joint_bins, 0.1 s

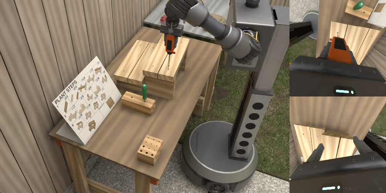R joints 122 42 -120 128 -70 13 69, 426 -290 314, 0 0 -100, -97 -23 0, 95. L joints 127 11 -109 118 -63 27 94, 422 78 388, 1 0 -100, 98 -21 1, 42. Torso joints 800. Base. Camera 318 1454 1338, 13 -70 -70, -98 -18 0

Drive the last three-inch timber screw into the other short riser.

128 128 128 128 128 128 128 219 128 128 128 128 128 128 128 60 128 128 128 128
